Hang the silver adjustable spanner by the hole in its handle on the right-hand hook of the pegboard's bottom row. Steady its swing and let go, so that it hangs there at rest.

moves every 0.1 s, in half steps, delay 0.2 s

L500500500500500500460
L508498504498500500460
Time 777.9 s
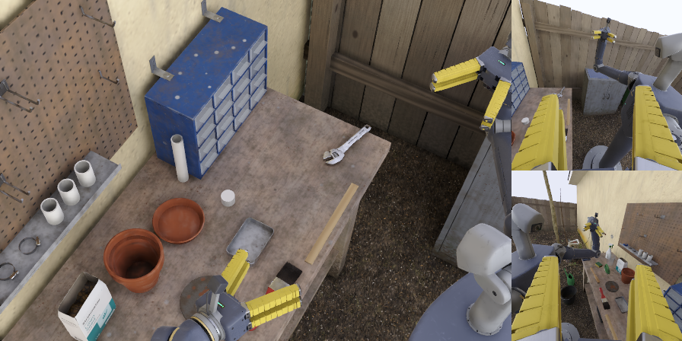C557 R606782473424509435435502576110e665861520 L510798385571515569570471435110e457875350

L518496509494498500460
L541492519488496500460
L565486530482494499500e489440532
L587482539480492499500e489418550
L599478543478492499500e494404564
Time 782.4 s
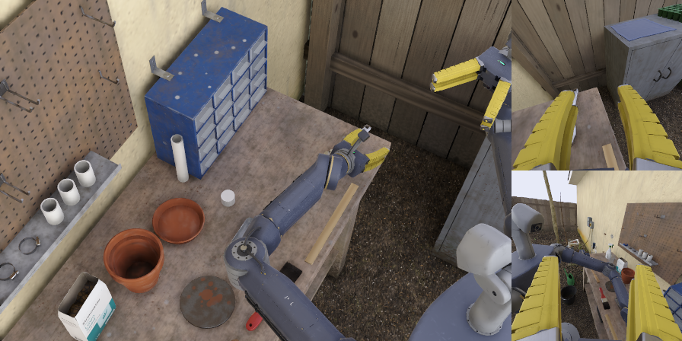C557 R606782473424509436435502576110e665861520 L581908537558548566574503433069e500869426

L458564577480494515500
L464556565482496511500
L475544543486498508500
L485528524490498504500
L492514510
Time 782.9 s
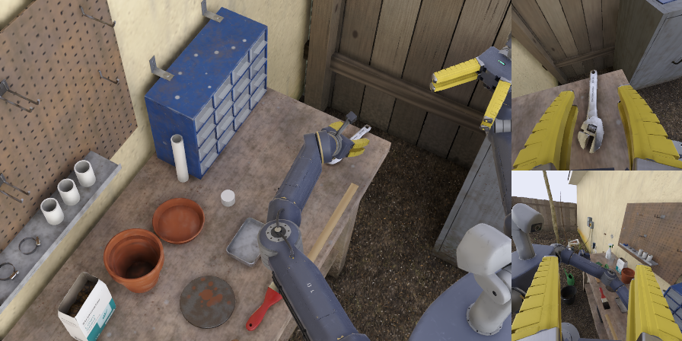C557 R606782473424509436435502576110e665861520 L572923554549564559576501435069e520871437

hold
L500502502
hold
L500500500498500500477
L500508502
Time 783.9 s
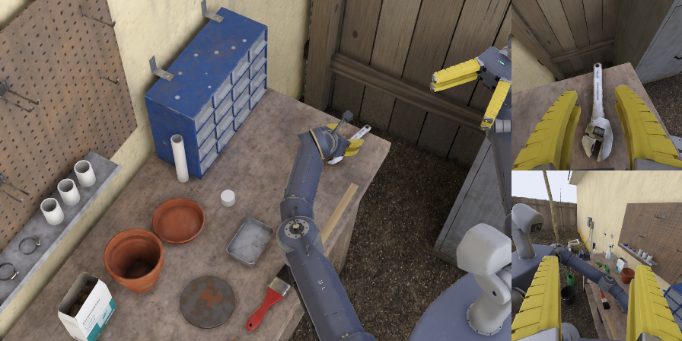C557 R606782473424509436435502576110e665861520 L571931558550566556575500434048e532874440

L498524502500500500500
L500518500
L500512500
L500512500
hold
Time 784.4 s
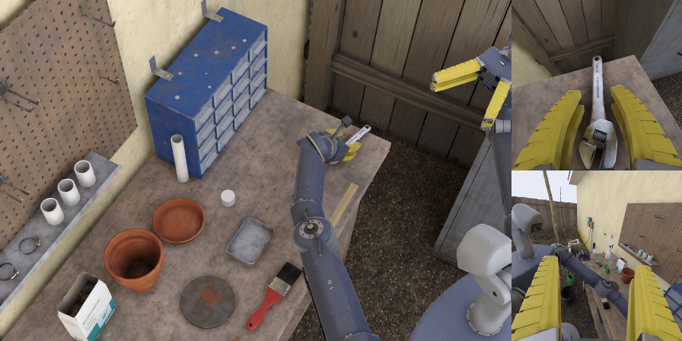C557 R606782473424509435435501576110e665861520 L571936558550566556575500434048e538877441

hold
L500512500500500500490
L500512500500500500490
L500512500500500500490
hold
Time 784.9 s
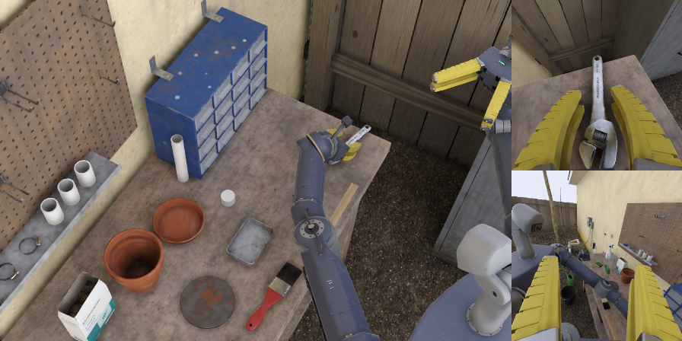C557 R606782473424509436435501576110e665861520 L571936558550566556575500434047e539876441

hold
L500512500500500500490
L500512498500500500490
L500512498500500500490
L500512498500500500490
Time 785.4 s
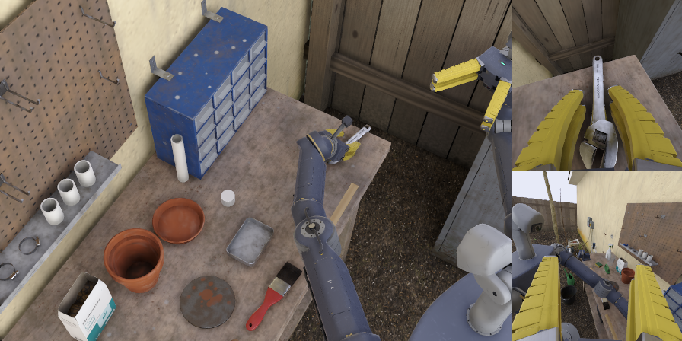C557 R606782473424509436435501576110e665861520 L571936558549566556575500434037e539876442

L500512498500500500490
L500512498500500500490
L500512498500500500490
L500512500500500500490
L500512500498500500490
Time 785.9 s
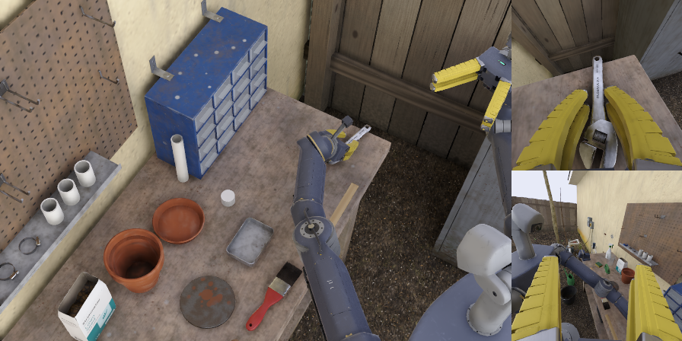C557 R606782473424509436435501576110e665861520 L571936558550566556575500434025e539876441

L500512498498500500490
L500512498500500500490
L500512498500500498490
L500512498500500498490
hold
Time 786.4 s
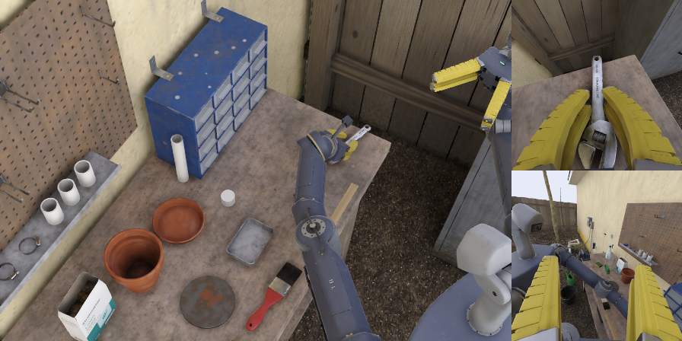C557 R606782473424509436435501576110e665861520 L571936558550566556575500433020e540876442

hold
L500506498
L502496498
L500478496500498500500
L498456494504498500500
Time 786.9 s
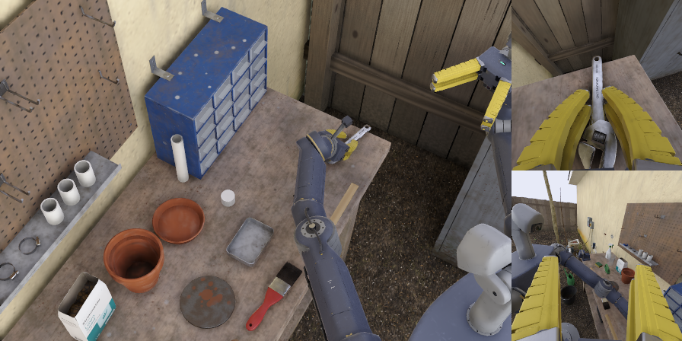C557 R606782473424509436435502576110e665861520 L571936558550566556575500433020e539876441

L478434493510500494500
L462422495514504486500
L458434499514504484500
L472456503512504488500
L488480504508502494500
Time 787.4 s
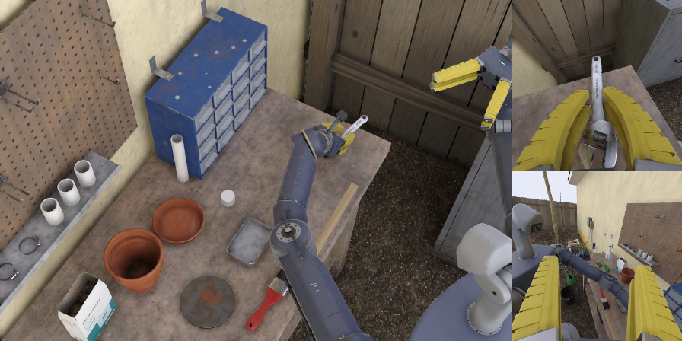C557 R606782473424509436435502576110e665861520 L565922557554558561574501433020e522874437

L494492502504500498500
L498498500
hold
hold
hold
L492494500502500498500
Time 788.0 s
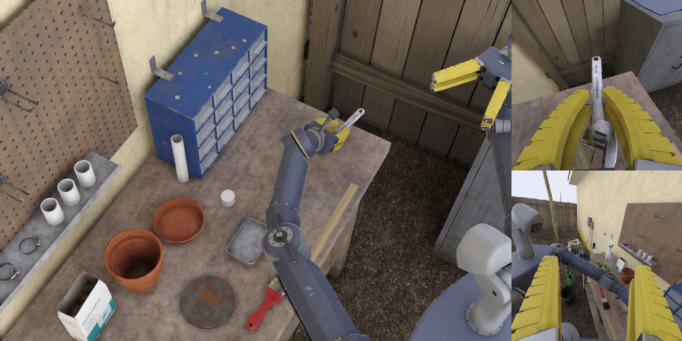C557 R606782473424509436435502576110e665861520 L564919558556554563574501433020e520875436

L482488501504500494500
L466480501510500488500
L452470501516500484500
L436462498523498479500
L426456496527496477500
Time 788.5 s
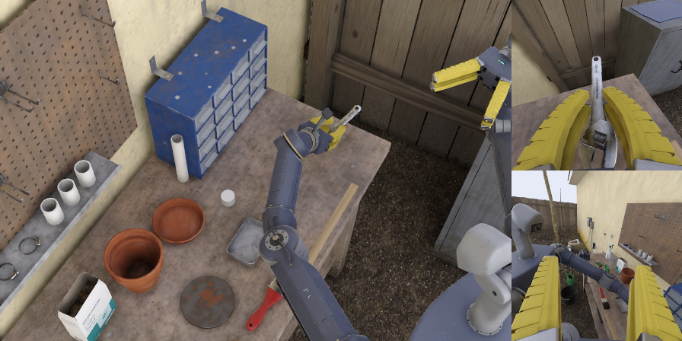C557 R606782473424509436435502576110e665861520 L558915558560546566574500433020e517877434

L422450492529494475500
L422446488529490475500
L424442484529486475500
L424438482527482475500
L423432478523480473500
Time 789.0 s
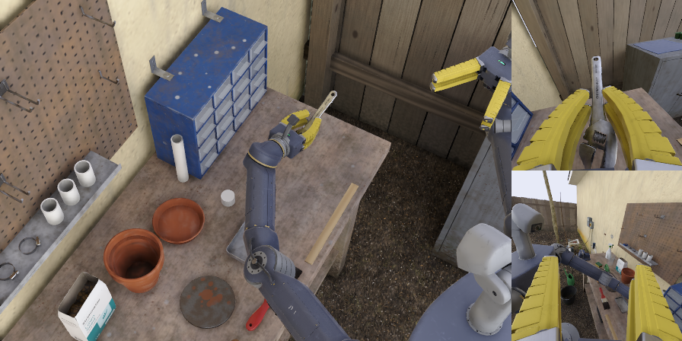C557 R606782473424509436435502576110e665861520 L538903556561516578579500438020e508888424

L423428472519478473500
L421426466515476474500
L423426460511476474500
L423426454509476474500
L425430448509478476500
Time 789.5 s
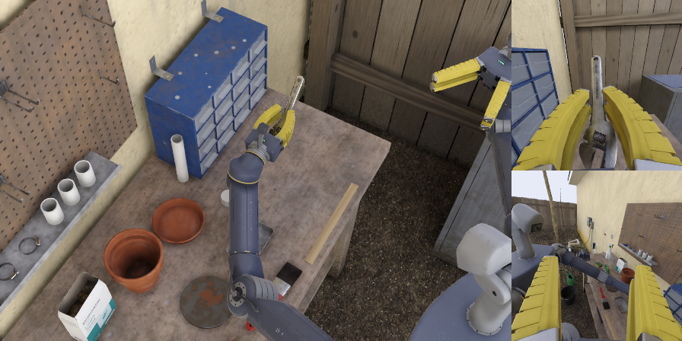C557 R606782473424509436435502576110e665861520 L518884548545491589588489454020e498897410

L428430442509478480500
L432434438506480484500
L434436436504482488500
L432436434504484492500
L432436432502484498500
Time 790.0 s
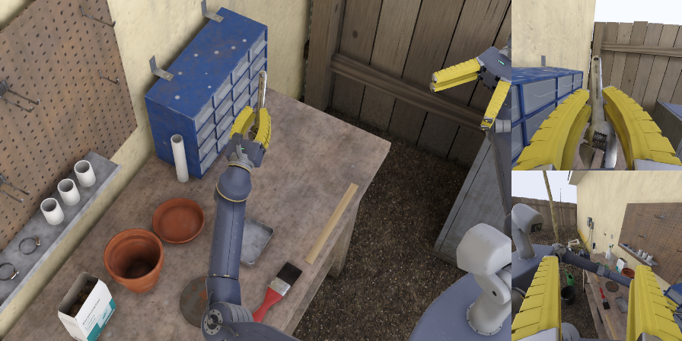C557 R606782473424509436435502576110e665861520 L499867534524481595593476471020e481895393

L432438432500482502500
L428440436498480508500
L426442440496480510500
L422438444492476514500
L419438448488472514500
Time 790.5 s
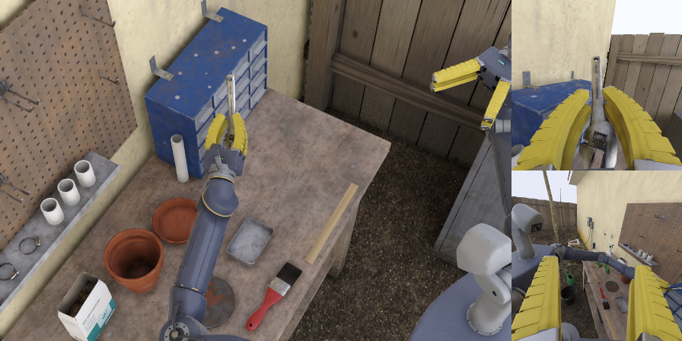C557 R606782473424509436435502576110e665861520 L481852517509481598597478487020e460868374

L421438454486470514500
L427442460484468514500
L435446466482468515500
L445450470480468513500
L451456473478470511500
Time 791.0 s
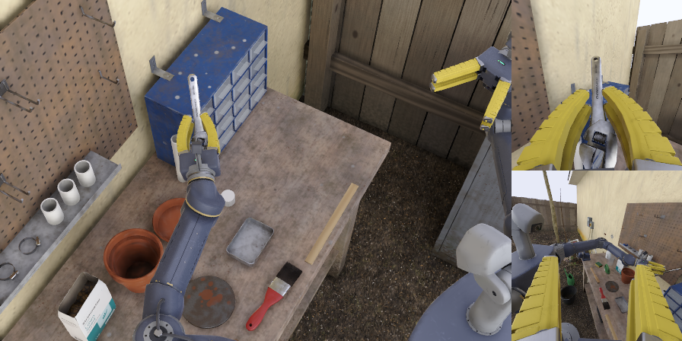C557 R606782473424509435435502576110e665861520 L462837505484492598598491515020e454832363

L459460473476470511500
L461460473476470513500
L465462473476470513500
L465464473476470511500
L469464473476470511500
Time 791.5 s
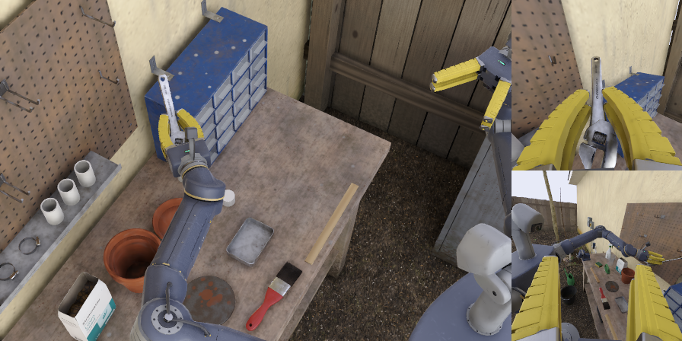C557 R606782473424509436435502576110e665861520 L450827497459508591591508541020e460805360

L471466475478474509500e532438511
L477470481482478507500e520464511
L482478489488484506500e514480510
L490484498492490504500e512484512
L496492500
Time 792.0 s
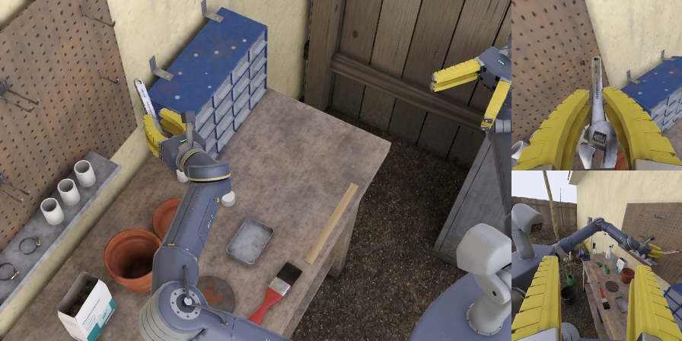C557 R606782473424509436435502576110e665861520 L442820491440519577579523556020e467791362

L500496500500498500500
hold
hold
hold
hold
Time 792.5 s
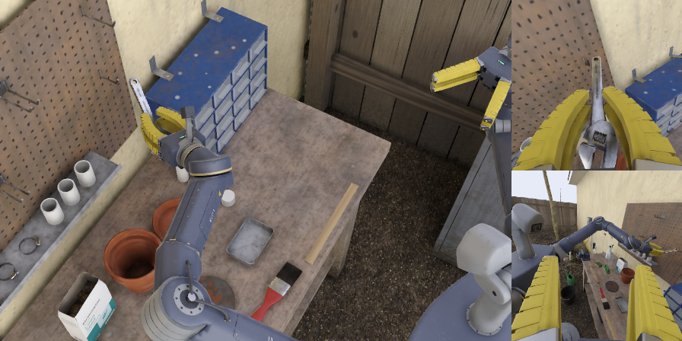C557 R606782473424509436435502576110e665861520 L442819491438520576578524558020e468790362

L494498502
L486496504
L474492505
L466488507
L464492507
L468498507e492518502
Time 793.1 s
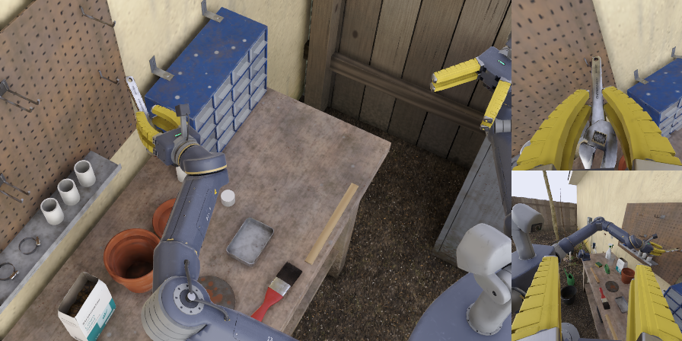C557 R606782473424509436435502576110e665861520 L437817492438520576578524558020e467790363

L478506505e486526502
L488512504e486528502
L494512504
L494510504
L494508504
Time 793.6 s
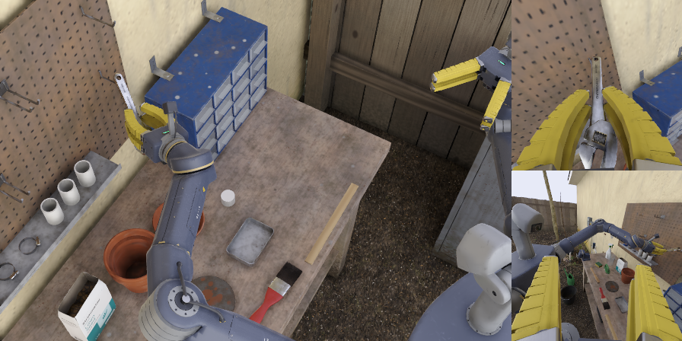C557 R606782473424509436435502576110e665861520 L432819494438520576578524558020e465796364

L496510502
L496510500
L496506500
L498502500
hold
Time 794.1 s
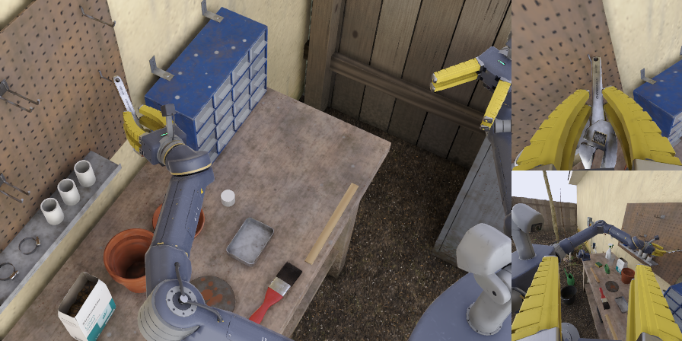C557 R606782473424509436435502576110e665861520 L430822494438520576578524558020e464797364

hold
L500506504504498504500
L500512506508494508500
L500524512514490512500
L498528514520488517500
L496530516523490521500
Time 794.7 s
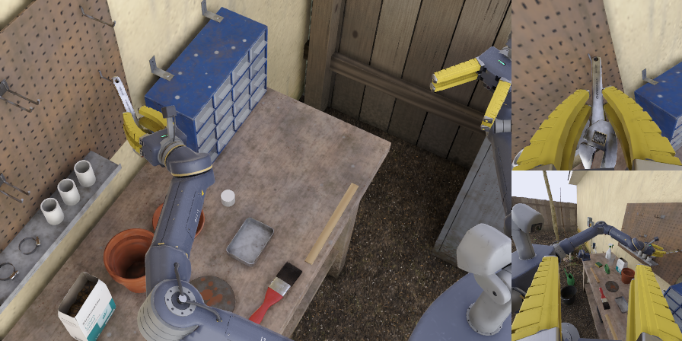C557 R606782473424509436435502576110e665861520 L430823495435515575575525561020e463802367

L494528516525490523500
L494524516527490525500
L493524518527490525500
L489522518525492523500
L489522520525492523500
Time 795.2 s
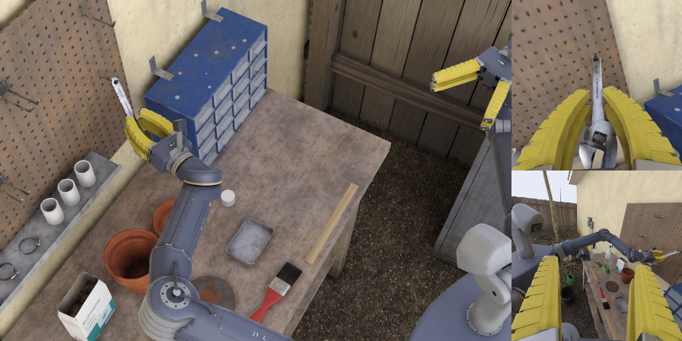C557 R606782473424509436435502576110e665861520 L429830499428487568565523573020e461820377

L489520520527494523500
L487522522527494521500e518564555
L485518522527494521500
L485516524529494519500
L485516526530494517500
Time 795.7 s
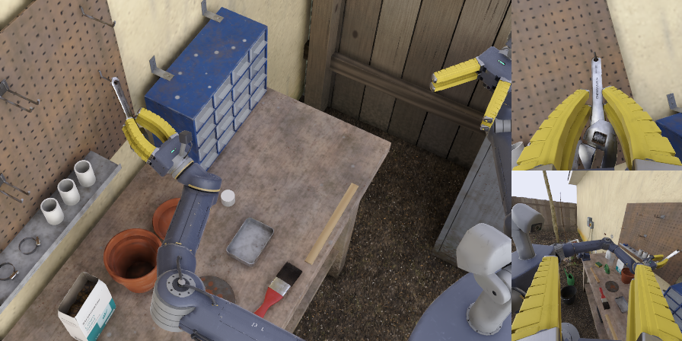C557 R606782473424509436435502576110e665861520 L426836505430458557556516581020e464837390

L485514526530494517500
L485510526530496517500
L483508526528496517500
L485506522522498515500
L487506518518498511500
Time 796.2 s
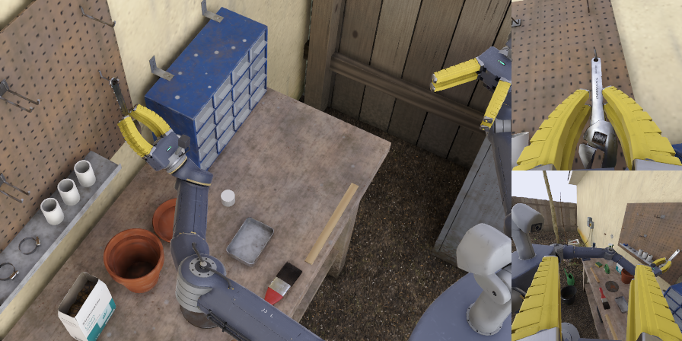C557 R606782473424509436435502576110e665861520 L422840511436434540551502586020e478855409

L488504512514500506500
L494504506508500504500
hold
L496500500
L498500502
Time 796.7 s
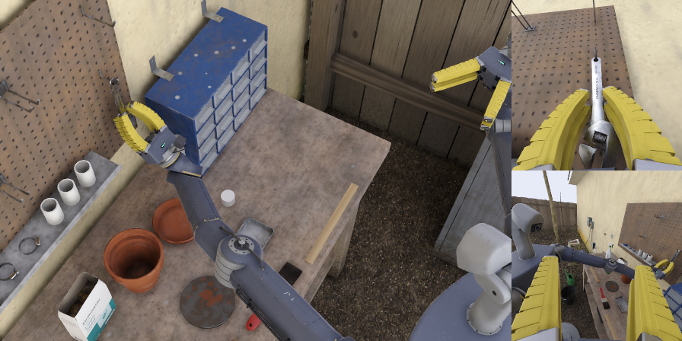C557 R606782473424509436435502576110e665861520 L419841514442425531551496586020e493864423

hold
hold
hold
hold
L500500500500500500540
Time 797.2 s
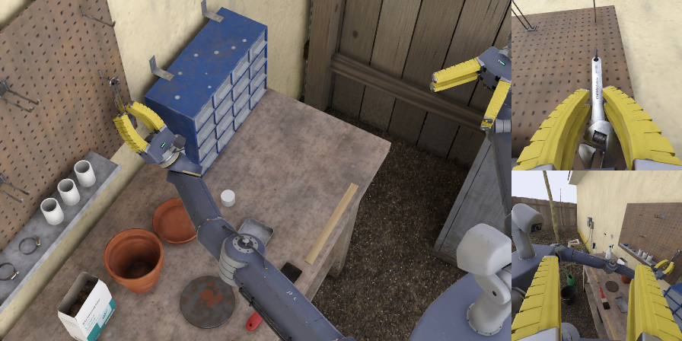C557 R606782473424509436435502576110e665861520 L419841515442425531551496586020e494864423

L500500500500500500540
L500500500500500500540
L500500500500500500540
L500500500500500500540
L500500500500500500538
hold
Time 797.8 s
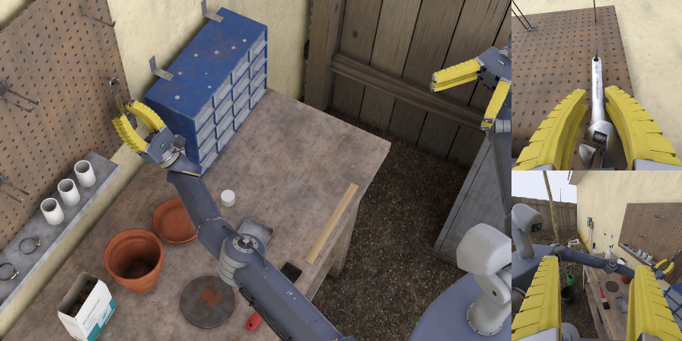C557 R606782473424509436435502576110e665861520 L419841515442425531551496586041e494864423

L500500500
hold
hold
hold
hold
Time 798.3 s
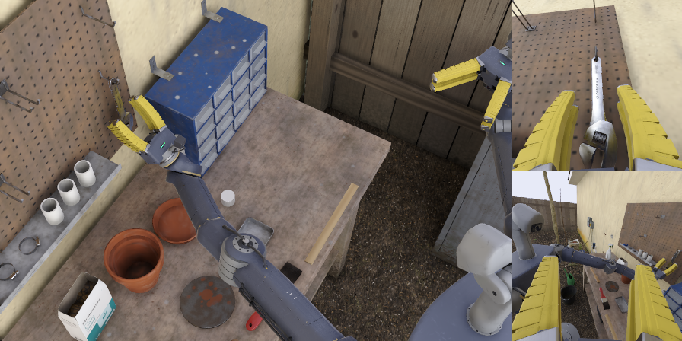C557 R606782473424509436435502576110e665861520 L419841515442425531551496586067e494864423

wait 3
L504500498
L508500496
L516500488
L529500483
L545500471
L561500464e440482438
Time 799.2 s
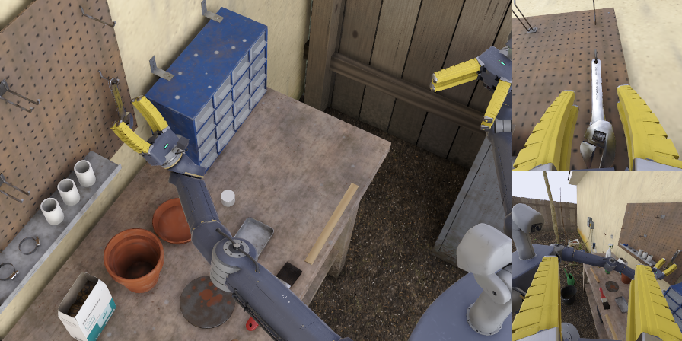C557 R606782473424509436435502576110e665861520 L423841513441425531550496586067e486861417

L571500458
L573498458
L567500460
L559500466
L545500475
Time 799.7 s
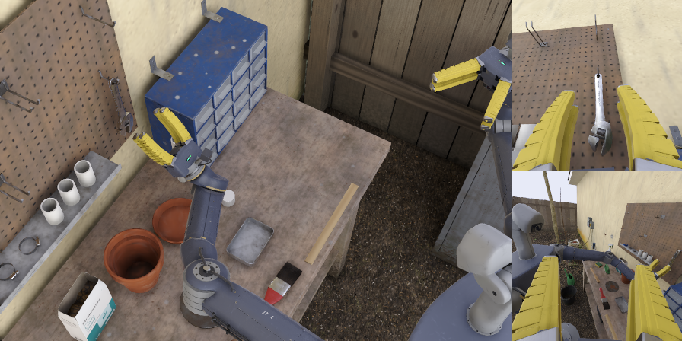C557 R606782473424509435435502576110e665861520 L439841503441425531551496586067e473859402

L528500485
L512500492
L504500496
hold
hold
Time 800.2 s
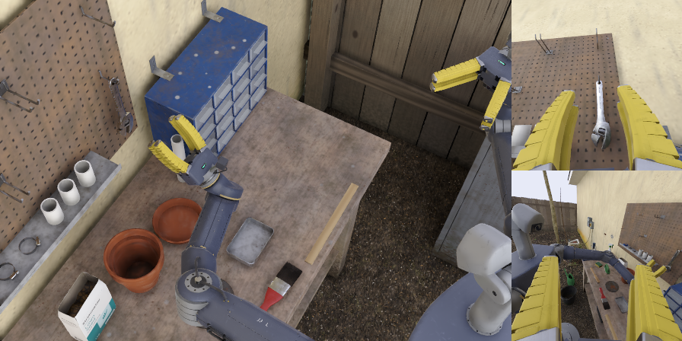C557 R606782473424509436435502576110e665861520 L446841499442425531551496586067e471860399

hold
hold
hold
hold
hold
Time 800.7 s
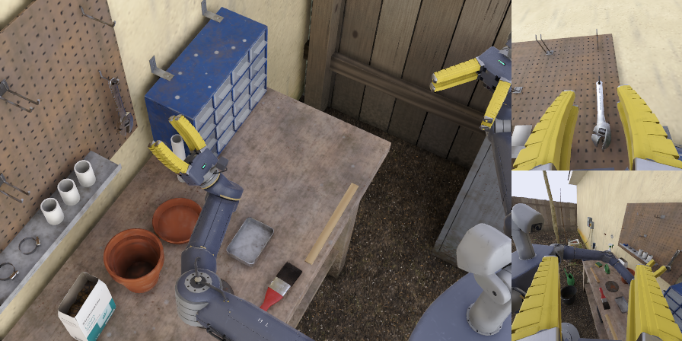C557 R606782473424509436435502576110e665861520 L446841499442425531551496586067e471860399

hold
hold
hold
hold
hold
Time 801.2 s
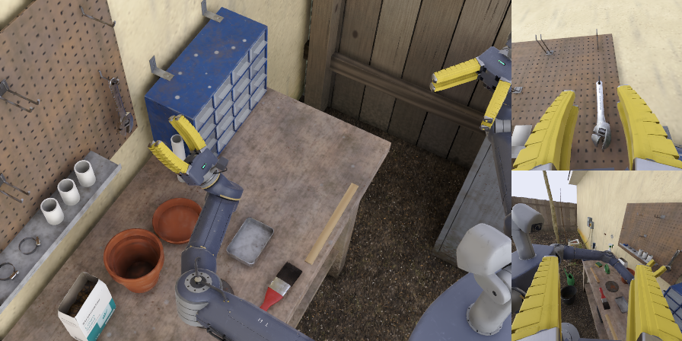C557 R606782473424509436435501576110e665861520 L446841499442425531551496586067e471860399

done
